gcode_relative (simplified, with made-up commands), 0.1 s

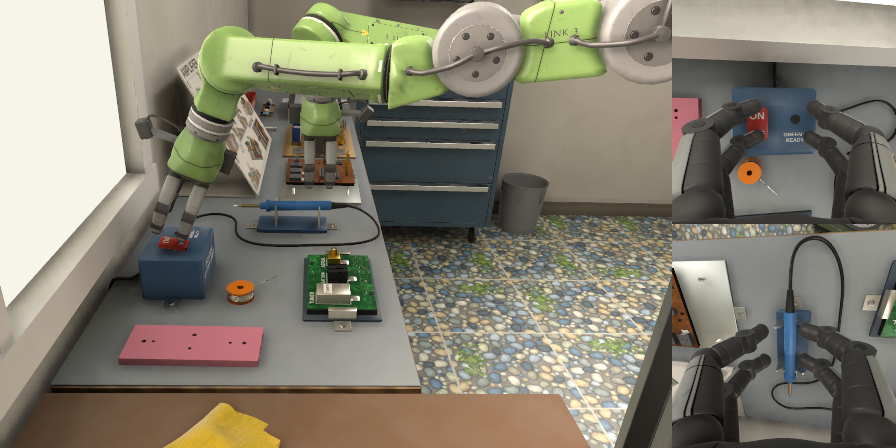R 563 14 105, 6 -14 -99, -42 89 -15, 30, tips 19 -23 146, 18 23 146, -18 23 146, -18 -23 147. L 678 282 103, 38 8 -92, 39 -92 8, 45, tips 19 30 146, 18 -31 146, -18 -30 145, -18 30 146. Base. Camera 189 892 453, 32 -85 -42, -93 -37 4

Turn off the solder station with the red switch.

T1 G91 G1 X0.0 Y0.0 Z0.0 A0.0 B0.0 C0.0 S30.7
